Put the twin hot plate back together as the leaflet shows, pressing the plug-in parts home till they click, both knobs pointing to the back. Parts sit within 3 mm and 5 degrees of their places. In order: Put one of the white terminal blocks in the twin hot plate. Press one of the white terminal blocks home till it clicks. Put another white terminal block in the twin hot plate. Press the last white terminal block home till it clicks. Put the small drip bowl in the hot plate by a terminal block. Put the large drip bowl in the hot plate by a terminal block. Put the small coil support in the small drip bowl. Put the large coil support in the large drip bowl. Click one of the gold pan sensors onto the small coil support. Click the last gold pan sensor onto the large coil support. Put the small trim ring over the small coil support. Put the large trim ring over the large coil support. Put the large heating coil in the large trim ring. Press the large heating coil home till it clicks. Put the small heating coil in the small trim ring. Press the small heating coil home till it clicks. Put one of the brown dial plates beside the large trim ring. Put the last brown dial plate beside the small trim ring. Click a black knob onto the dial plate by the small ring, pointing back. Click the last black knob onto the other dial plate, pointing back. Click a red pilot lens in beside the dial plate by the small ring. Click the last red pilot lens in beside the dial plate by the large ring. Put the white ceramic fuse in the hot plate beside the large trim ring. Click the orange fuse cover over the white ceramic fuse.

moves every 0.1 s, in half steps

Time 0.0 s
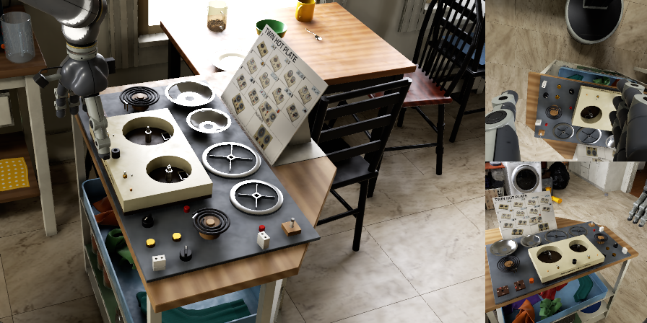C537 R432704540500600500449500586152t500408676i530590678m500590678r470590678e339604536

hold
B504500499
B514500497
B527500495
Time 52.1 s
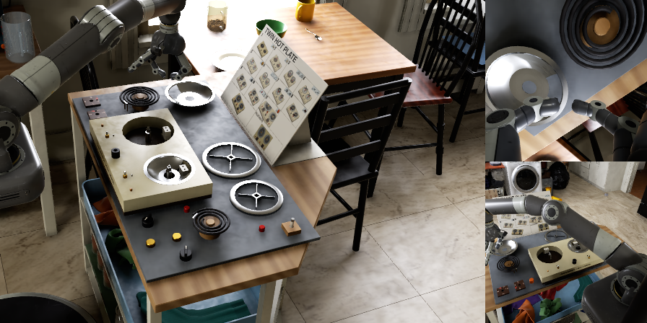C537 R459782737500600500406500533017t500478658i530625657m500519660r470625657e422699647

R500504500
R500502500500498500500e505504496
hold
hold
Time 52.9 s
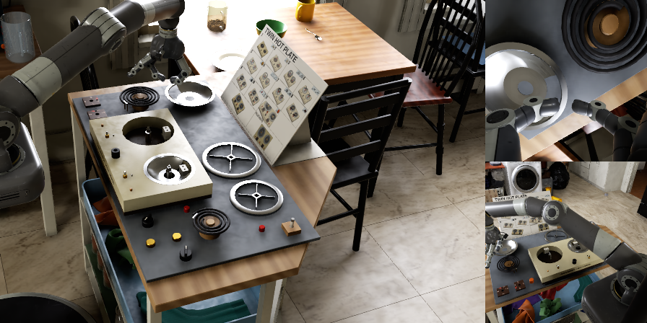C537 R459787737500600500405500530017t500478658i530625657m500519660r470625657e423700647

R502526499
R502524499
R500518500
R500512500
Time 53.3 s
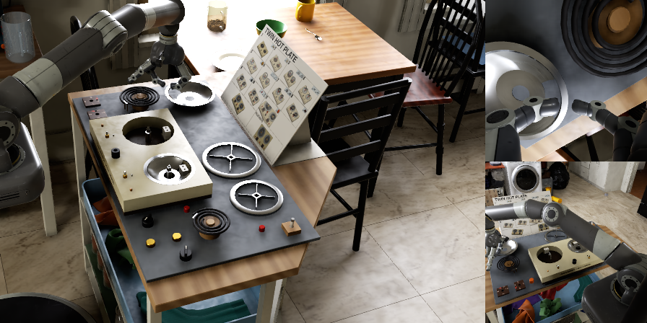C537 R459792737500600500405500530017t500478658i530625657m500519660r470625657e423703647

hold
hold
hold
Rt500505500m500495500
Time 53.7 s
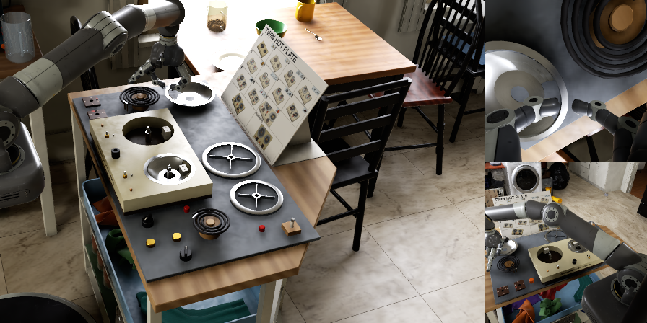C537 R459793737500600500405500530017t500479658i530625657m500518660r470625657e424703647

hold
Rm500495500
Rt500504500m500495500
Rm500495500
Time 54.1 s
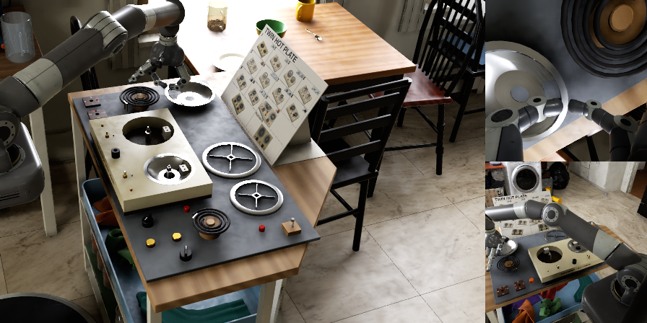C537 R459793737500600500405500530005t500484658i530625657m500512660r470625657e424703647

Rt500499500m500495500
Rt500502498i500499501m500495497r500499501
Ri500497503r500497503
Rt500504499i500495504m500496498r500495504
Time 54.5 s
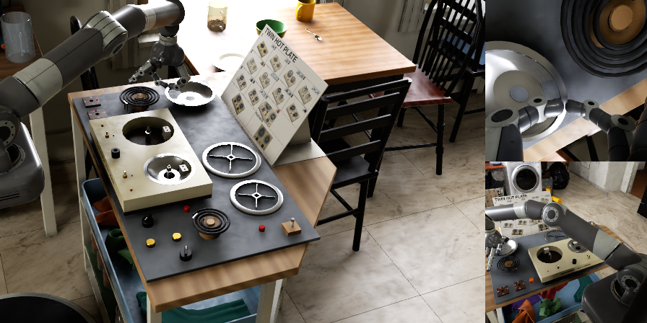C537 R459793737500600500405500530001t500485657i530623658m500509659r470623658e424703647

Ri500496503m500497499r500496503
R500498500
R500492500i500498502m500496498r500498502
R500476500
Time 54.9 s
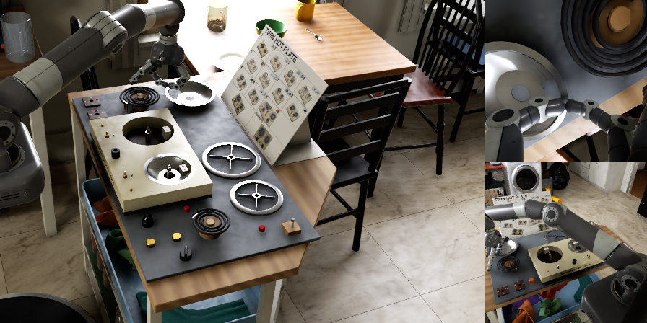C537 R459791737500600500405500530000t500486658i530619661m500509660r470619661e423702647

R500454500t500503499
R500450500
R499466498i500501499r500501499
R500486497
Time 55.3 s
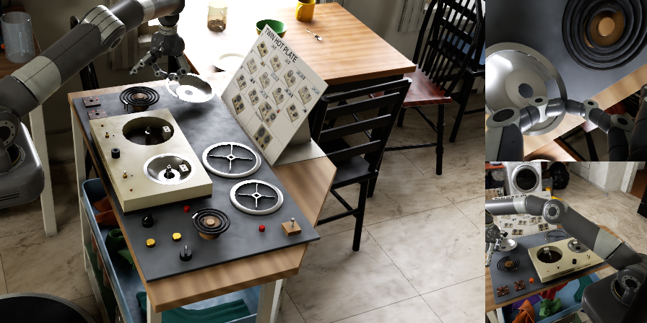C537 R459783737500600501405500530000t500485658i530618662m500508659r470618662e422699646

hold
Ri500499501m500497499r500499501
hold
hold
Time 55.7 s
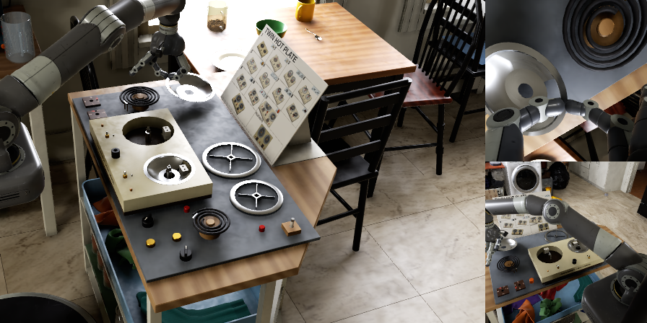C537 R459783737500600500405500530000t500486658i530618663m500508659r470618663e422698646

R502482489499510498500t500503497i500501499r500501499
R503464475499524498500
R506450458500540500500
R509446446501552502500i500499500r500499500
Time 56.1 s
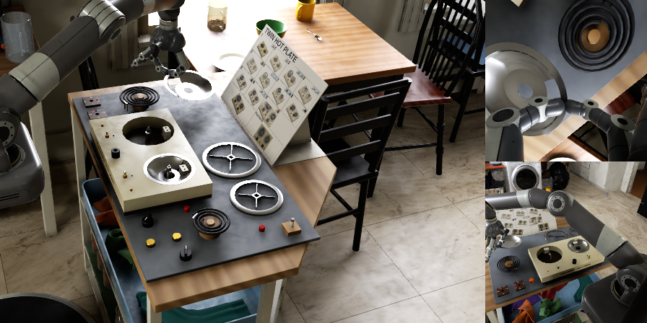C537 R460775730501600500414500551000t500485658i530619662m500508659r470619662e423690641

R510442437500560500500e511428442
R509442433498562501500e505432444
R511448432498564501500
R509456433498564501500
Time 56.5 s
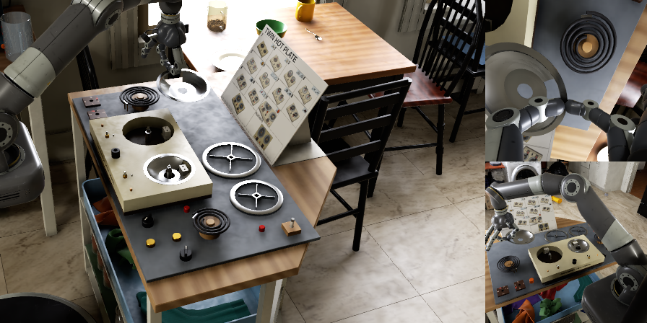C537 R463763716501600500448500585000t500485658i530618662m500508659r470618662e424674629

R509468433498564501500
R510478434498564501500
R512486433498564501500
R511488432498564501500
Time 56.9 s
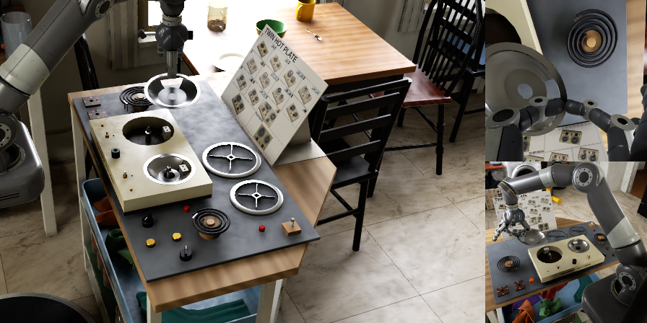C537 R465759701500600500495500600000t500485658i530618662m500508659r470618662e421663618

R511490432500564500500
R510492434500564500500
R510494434498562501500t500504497i500500501m500498500r500500501
R509496433498562501500
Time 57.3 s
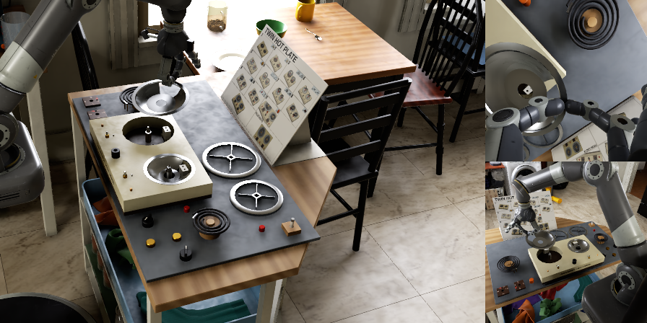C537 R467757686500600500543500590000t500485658i530619662m500508659r470619662e417654610

R511502432498564501500
R510510434498564501500i500501499r500501499
R510524437500560500500
R508536441500554500500
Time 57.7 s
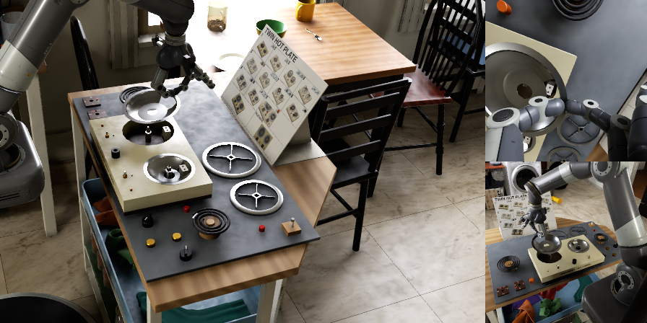C537 R470761672500600500580500560000t500485658i530617663m500508659r470619662e412649604

R507538450498546501500r500499500
R507536462498536501500
R505530476500522500500
R500524487500512500500
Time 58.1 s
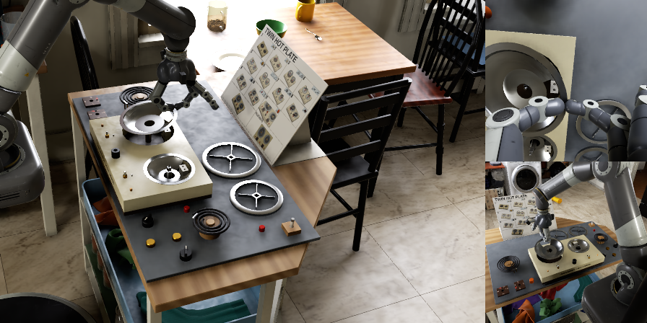C537 R471769665500600500592500540000t500485658i530617664m500508659r470618662e413649603

R501514494
hold
R500500500500500500500
hold
hold
